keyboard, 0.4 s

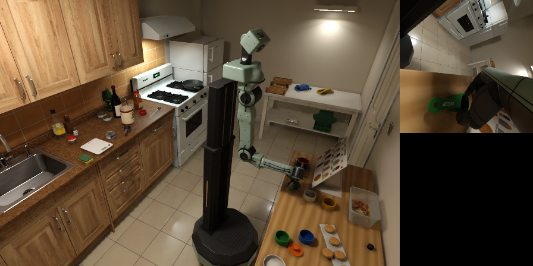R 686 1176 1288, 52 85 12, -21 0 98, 28, tips 19 22 148, 20 87 150, 8 52 89, -13 48 80. Base. Camera 2085, 0 52 86, 100 -1 0

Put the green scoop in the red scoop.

> r2 x17 thumb 0 10 -1 index 1 -9 -1 middle 0 0 -6 ring 0 0 -4
